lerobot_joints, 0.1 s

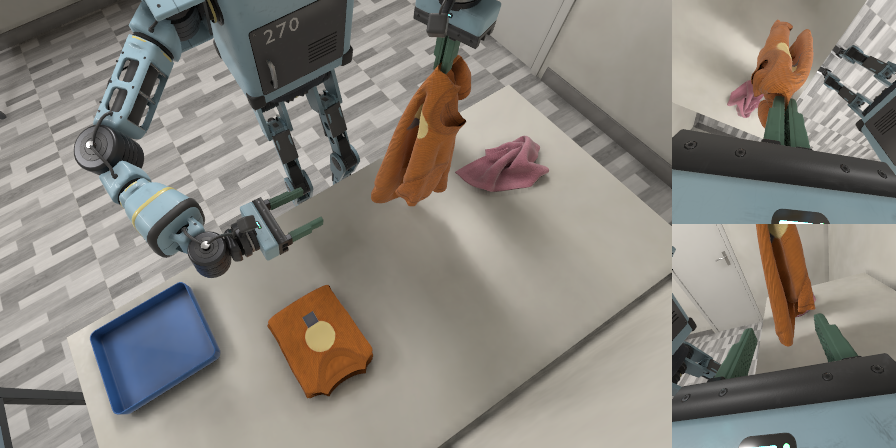R joints 71 56 -67 79 -23 70 -92, 498 -226 300, -1 99 -16, 100 1 -2, 70. L joints 128 12 -90 64 113 -106 -18, 501 70 510, 0 0 -100, -96 -29 0, 3. Torso joints 505. Base. Camera 867 -329 999, -40 17 -90, 52 85 -7
{"right_j1.pos": 70.8, "right_j2.pos": 55.6, "right_j3.pos": -67.4, "right_j4.pos": 78.5, "right_j5.pos": -23.0, "right_j6.pos": 69.6, "right_j7.pos": -91.8, "right_grip.pos": 63, "left_j1.pos": 128.2, "left_j2.pos": 12.2, "left_j3.pos": -90.4, "left_j4.pos": 63.8, "left_j5.pos": 112.5, "left_j6.pos": -106.1, "left_j7.pos": -18.4, "left_grip.pos": 3, "t1.pos": 505.1, "forward.pos": 0.0, "left.pos": 0.0, "turn_left.pos": 0.0}

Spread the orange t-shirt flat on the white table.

{"right_j1.pos": 70.4, "right_j2.pos": 55.5, "right_j3.pos": -67.4, "right_j4.pos": 78.9, "right_j5.pos": -22.9, "right_j6.pos": 69.1, "right_j7.pos": -92.0, "right_grip.pos": 63, "left_j1.pos": 127.9, "left_j2.pos": 12.3, "left_j3.pos": -89.7, "left_j4.pos": 64.1, "left_j5.pos": 112.1, "left_j6.pos": -106.5, "left_j7.pos": -22.3, "left_grip.pos": 0, "t1.pos": 505.1, "forward.pos": 0.0, "left.pos": 0.0, "turn_left.pos": 0.0}
